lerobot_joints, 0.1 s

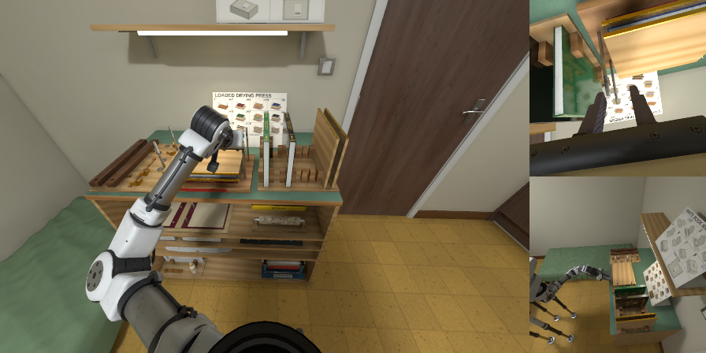R joints -62 75 53 115 -58 -92 -34, 805 116 235, 74 -1 -67, 2 100 1, 35. Torso joints 609. Base. Head 0 39. Camera 255 0 552, 78 0 -63, 0 -100 0
{"j1.pos": -62.3, "j2.pos": 74.6, "j3.pos": 52.8, "j4.pos": 115.2, "j5.pos": -57.7, "j6.pos": -92.5, "j7.pos": -33.7, "grip.pos": 32, "t1.pos": 609.2, "forward.pos": 0.0, "left.pos": 0.0, "turn_left.pos": 0.0, "pan.pos": 0.0, "tilt.pos": 39.0}

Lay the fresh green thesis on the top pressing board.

{"j1.pos": -52.8, "j2.pos": 81.9, "j3.pos": 52.3, "j4.pos": 108.7, "j5.pos": -59.5, "j6.pos": -96.8, "j7.pos": -39.3, "grip.pos": 30, "t1.pos": 610.8, "forward.pos": -0.2, "left.pos": 0.0, "turn_left.pos": 0.0, "pan.pos": 0.0, "tilt.pos": 39.0}
